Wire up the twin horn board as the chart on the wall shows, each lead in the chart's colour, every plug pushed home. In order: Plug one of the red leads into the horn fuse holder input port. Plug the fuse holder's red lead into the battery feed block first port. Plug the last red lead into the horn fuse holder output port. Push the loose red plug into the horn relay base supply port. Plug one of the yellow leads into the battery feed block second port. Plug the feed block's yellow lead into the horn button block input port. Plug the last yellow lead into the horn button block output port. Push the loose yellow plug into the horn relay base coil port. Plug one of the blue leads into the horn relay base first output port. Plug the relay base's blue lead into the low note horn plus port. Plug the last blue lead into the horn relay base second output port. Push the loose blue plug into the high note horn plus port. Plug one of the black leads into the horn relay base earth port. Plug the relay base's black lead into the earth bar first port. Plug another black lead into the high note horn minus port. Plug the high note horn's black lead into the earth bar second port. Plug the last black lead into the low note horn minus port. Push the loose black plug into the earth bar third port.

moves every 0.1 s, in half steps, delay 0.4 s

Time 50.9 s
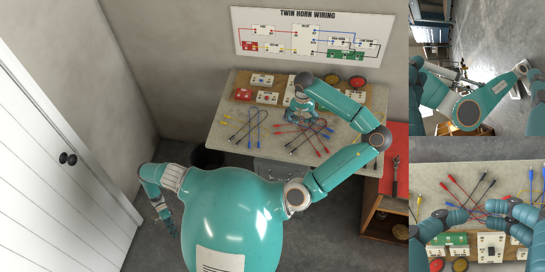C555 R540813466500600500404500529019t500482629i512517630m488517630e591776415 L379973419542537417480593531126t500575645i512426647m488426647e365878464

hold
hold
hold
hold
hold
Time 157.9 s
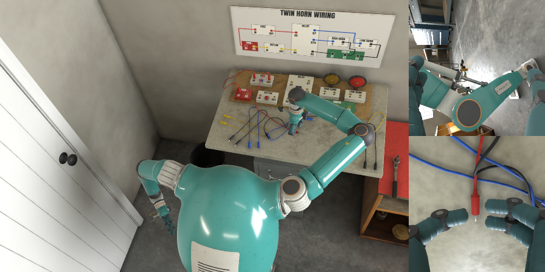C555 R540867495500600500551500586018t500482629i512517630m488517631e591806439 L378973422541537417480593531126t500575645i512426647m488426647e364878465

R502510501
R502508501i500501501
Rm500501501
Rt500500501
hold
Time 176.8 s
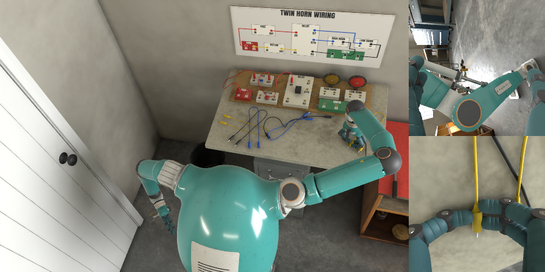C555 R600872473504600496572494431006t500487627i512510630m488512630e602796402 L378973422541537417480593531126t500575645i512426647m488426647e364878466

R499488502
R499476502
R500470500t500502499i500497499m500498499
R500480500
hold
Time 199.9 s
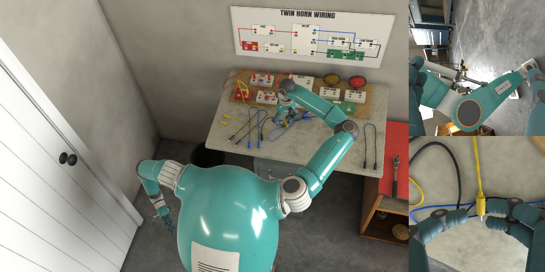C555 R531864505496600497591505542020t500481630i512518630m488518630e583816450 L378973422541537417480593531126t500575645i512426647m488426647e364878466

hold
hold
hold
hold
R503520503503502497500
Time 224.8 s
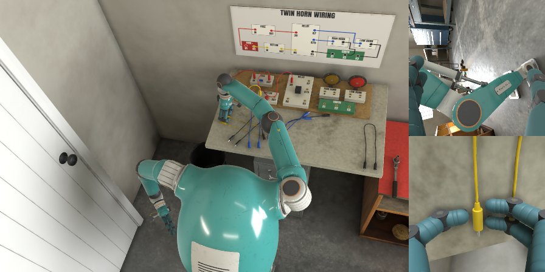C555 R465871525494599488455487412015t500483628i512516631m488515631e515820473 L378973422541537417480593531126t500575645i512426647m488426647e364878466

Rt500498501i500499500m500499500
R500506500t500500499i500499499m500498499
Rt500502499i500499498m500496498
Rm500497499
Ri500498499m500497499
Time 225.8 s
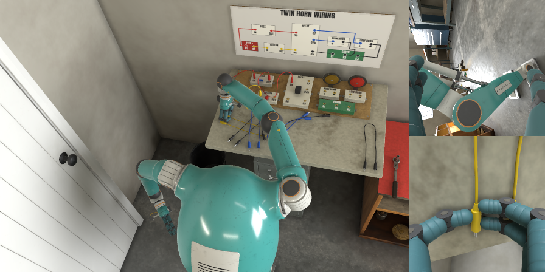C555 R465872525494599488455487412006t500487628i512510630m488510630e514821473 L378973422541537417480593531126t500575645i512426647m488426647e364878466

R508506512517500490500
R505506509511500494500
R505504504
R503498503
R503488503
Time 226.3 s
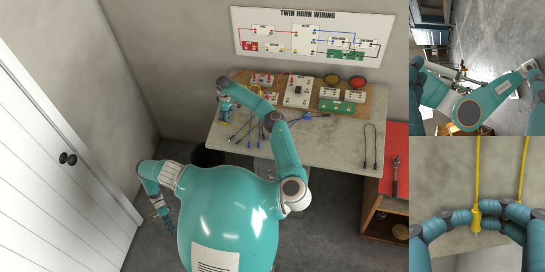C555 R465872526499600499455498411006t500487628i512510630m488510630e518820474 L378973422541537417480593531126t500575645i512426647m488426647e364878466

R502476501
R501470498
R500480500
hold
hold
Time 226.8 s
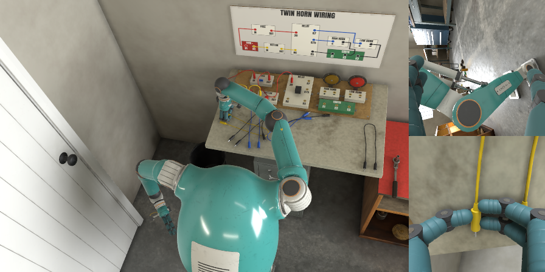C555 R466870527501600502455502411006t500487628i512509630m488510630e519818474 L378973422541537417480593531126t500575645i512426647m488426647e364878466

hold
hold
R502474496502494501500t500506497i500495497m500494497
R505448493503486503500t500510494i500491495m500491495
R507448494504466506500t500513493i500489494m500489494
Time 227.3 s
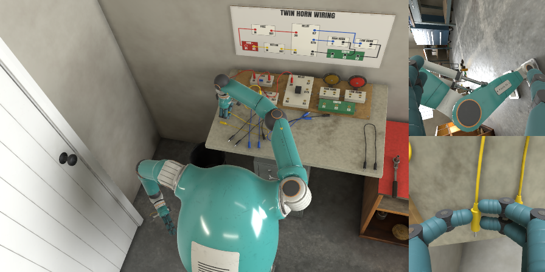C555 R466867527501600502455502411006t500487628i512509630m488510630e518817474 L378973422541537417480593531126t500575645i512426647m488426647e364878466

R507464494506446507500m500489494
R508470492506432507500
R508468492507428505500m500488494
R508468492508426501500t500512493i500489495
R506470492509426495500
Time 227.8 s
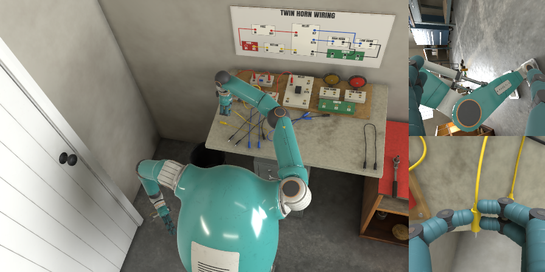C555 R467858526497600504472503404003t500488628i512508630m488509630e524813473 L378973422541537417480593531126t500575645i512426647m488426647e364878466

R507470490510428491500
R508468491509428489500t500513492i500489493m500488493
R508466491512426483500
R509466489515426480500
R509466489516428479500
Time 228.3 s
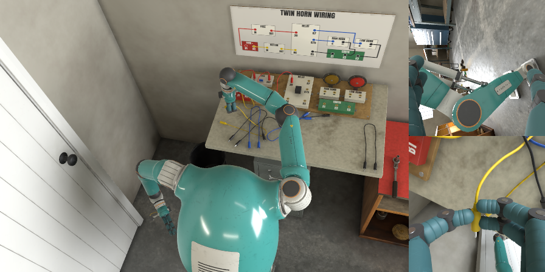C555 R468850524492599508537511408003t500488629i512507631m488509631e530809473 L378973422541537417480593531126t500575645i512426647m488426647e364878466

R509466489517434477500
R510468487518438473500
R510470487518442473500
R512470488519444471500
R511468490519446471500
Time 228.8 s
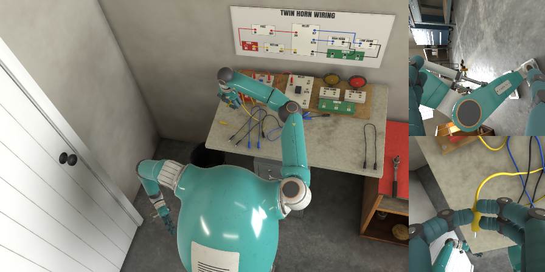C555 R471841521500598519588509453003t500488629i512507630m488509631e533802471 L378973422541537417480593531126t500575645i512426647m488426647e364878466

R512466488522446470500
R513464486524446469500
R515464485525446467500
R517462486527446468500
R517464486526450470500
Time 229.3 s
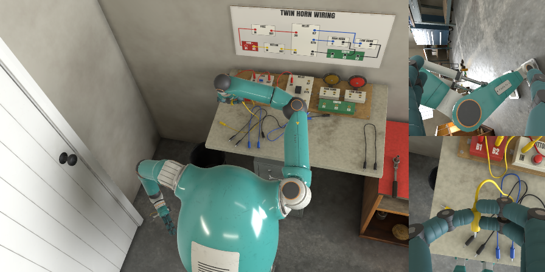C555 R474832519510591540599488504003t500488629i512507630m488509631e538794469 L378973422541537417480593531126t500575645i512426647m488426647e364878466

R519464487528454471500
R518460488529454473500
R521458487529454473500
R524456486532456472500
R525454487534456473500
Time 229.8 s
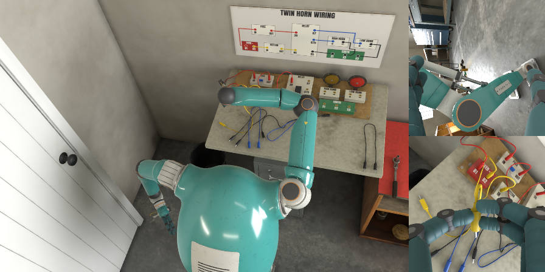C555 R479822515508575566579455541003t500488629i512507630m488509631e549788463 L378973422541537417480593531126t500575645i512426647m488426647e364878466

R525452489535456476500
R526452490536460479500
R530448491539462480500
R532442492539464480500
R536434494528474486500
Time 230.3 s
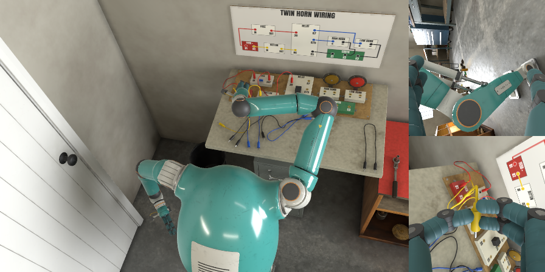C555 R484810512492551586544425549003t500488629i512507630m488509631e566785454 L378973422541537417480593531126t500575645i512426647m488426647e364878466

R537422496515486491500
R537416501
R535412505
R534410506
R531408509
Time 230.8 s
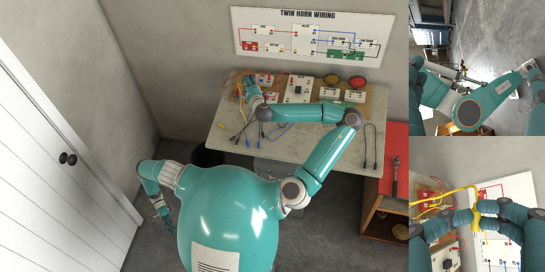C555 R492793510471526592518407532003t500488629i512507630m488509631e583786439 L378973422541537417480593531126t500575645i512426647m488426647e364878466

R524410510502500501500
R519412511e487472490
R514420508e484470493
R508428506
R505442504
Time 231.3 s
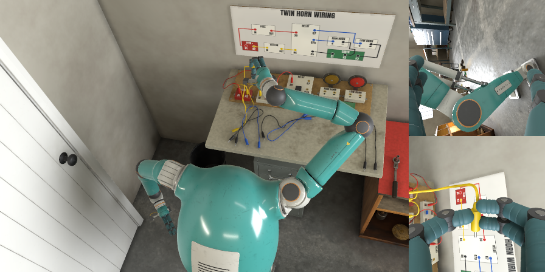C555 R501769512470526592517407531003t500488629i512507630m488509631e584780433 L378973422541537417480593531126t500575645i512426647m488426647e364878466

R501456503
R502474501
R500490500
hold
hold
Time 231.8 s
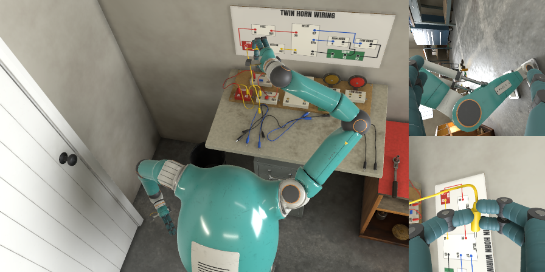C555 R504750514470525592517406531003t500488629i512507630m488509631e579774432 L378973422541537417480593531126t500575645i512426647m488426647e364878466

hold
hold
hold
hold
hold
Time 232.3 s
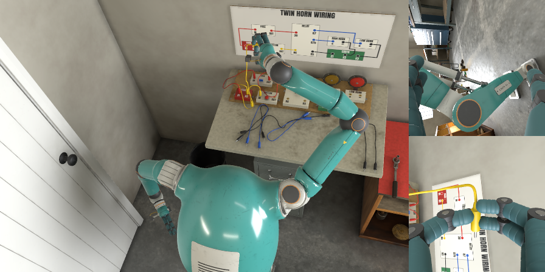C555 R504748513470525592517406531003t500488629i512507630m488509631e579773433 L378973422541537417480593531126t500575645i512426647m488426647e364878466

hold
hold
hold
hold
hold
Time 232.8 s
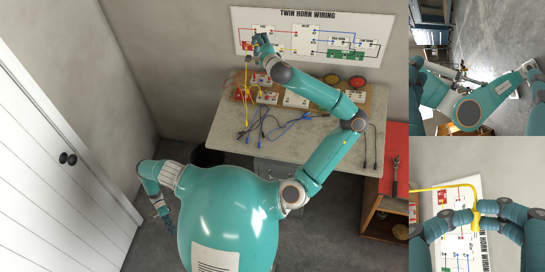C555 R504748514470525592517406531003t500488629i512507630m488509631e579773433 L378973422541537417480593531126t500575645i512426647m488426647e364878466

hold
hold
hold
hold
hold
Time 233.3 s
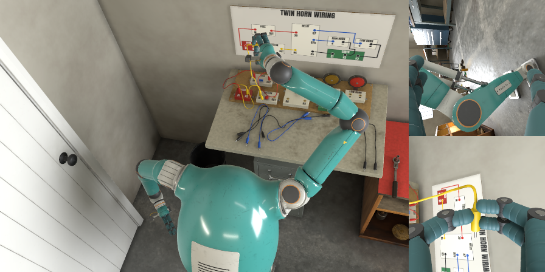C555 R504748514470525592517406531003t500488629i512507630m488509631e579773432 L378973422541537417480593531126t500575645i512426647m488426647e364878466

hold
hold
hold
hold
hold
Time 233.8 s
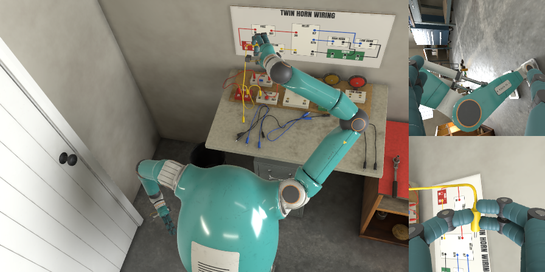C555 R504748514470525592517406531003t500488629i512507630m488509631e579773432 L378973422541537417480593531126t500575645i512426647m488426647e364878466

hold
hold
hold
hold
hold
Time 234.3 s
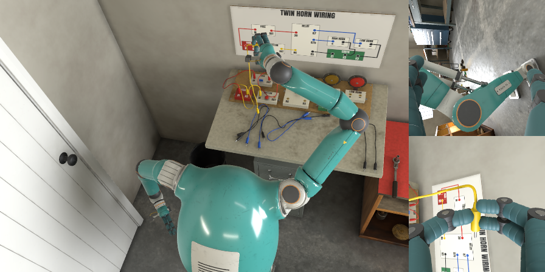C555 R504748514470525592517406531003t500488629i512507630m488509631e579773432 L378973422541537417480593531126t500575645i512426647m488426647e364878466

hold
hold
hold
hold
hold
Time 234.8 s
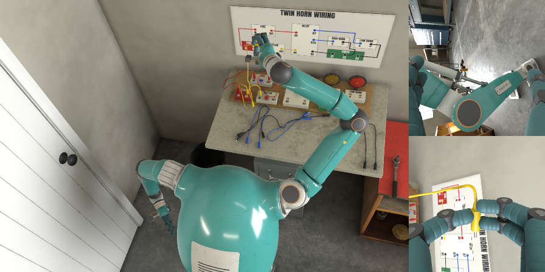C555 R504748514470525592517406531003t500488629i512507630m488509631e579773433 L378973422541537417480593531126t500575645i512426647m488426647e364878466

hold
hold
hold
hold
hold
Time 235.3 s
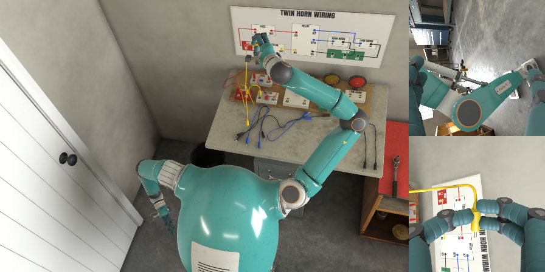C555 R504748514470525592517406531003t500488629i512507630m488509631e579773433 L378973422541537417480593531126t500575645i512426647m488426647e364878466

hold
hold
hold
hold
hold
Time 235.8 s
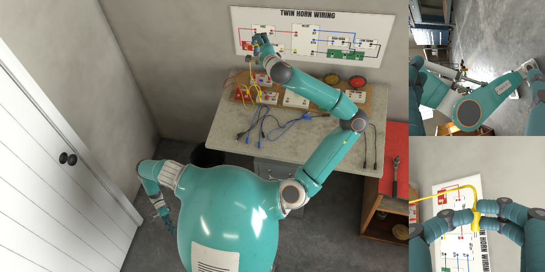C555 R504748514470525592517406531003t500488629i512507630m488509631e579773432 L378973422541537417480593531126t500575645i512426647m488426647e364878466

hold
hold
hold
hold
hold
